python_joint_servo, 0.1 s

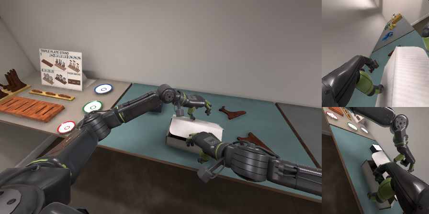R joints 75 42 -90 133 34 -61 60, 390 -17 131, 15 13 -98, 73 65 20, 52, tips 15 12 124, 24 81 125, 7 77 125, -10 40 66, -22 39 59. L joints 61 26 -58 87 75 -46 -15, 575 -15 158, 19 -32 -93, -46 80 -38, 54, tips 15 -13 124, 23 -82 126, 6 -81 125, -10 -40 66, -21 -39 59. Torso joints 463. Base. Camera 103 27 590, 71 24 -66, 32 -95 0
right.servo_j([1.307, 0.727, -1.573, 2.326, 0.597, -1.073, 1.055])
right.gripper.move(0.052)
right.move_thumb(0.015, 0.012, 0.124)
right.move_index(0.024, 0.081, 0.125)
right.move_middle(0.007, 0.077, 0.125)
right.move_ring(-0.010, 0.040, 0.066)
right.move_little(-0.022, 0.039, 0.059)
left.servo_j([1.058, 0.462, -1.016, 1.513, 1.303, -0.805, -0.261])
left.gripper.move(0.054)
left.move_thumb(0.015, -0.013, 0.124)
left.move_index(0.023, -0.082, 0.126)
left.move_middle(0.006, -0.081, 0.125)
left.move_ring(-0.010, -0.040, 0.066)
left.move_little(-0.021, -0.039, 0.059)
torso.move(0.463)
base.move(0.000, 0.000, 0.000)

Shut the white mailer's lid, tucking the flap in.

right.servo_j([1.199, 0.729, -1.576, 2.296, 0.390, -1.044, 1.121])
right.gripper.move(0.055)
right.move_thumb(0.015, 0.012, 0.125)
right.move_middle(0.006, 0.083, 0.125)
right.move_little(-0.021, 0.039, 0.059)
left.servo_j([1.054, 0.462, -1.018, 1.511, 1.303, -0.805, -0.258])
left.gripper.move(0.059)
left.move_thumb(0.019, -0.008, 0.125)
left.move_index(0.023, -0.081, 0.126)
left.move_ring(-0.010, -0.040, 0.067)
left.move_little(-0.021, -0.040, 0.059)
